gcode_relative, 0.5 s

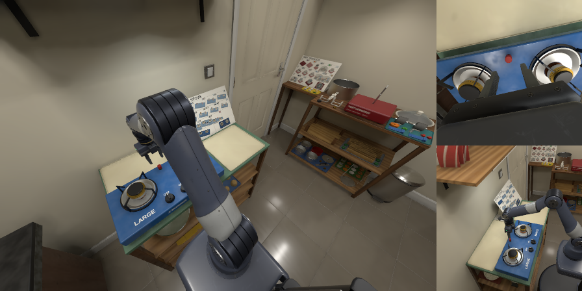R 566 37 167, 0 0 -100, 10 -99 0, 50. Base. Camera 4 101 729, 54 -46 -71, -64 -76 0

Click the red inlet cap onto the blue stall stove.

G91 G1 X-100.2 Y-6.7 Z62.9
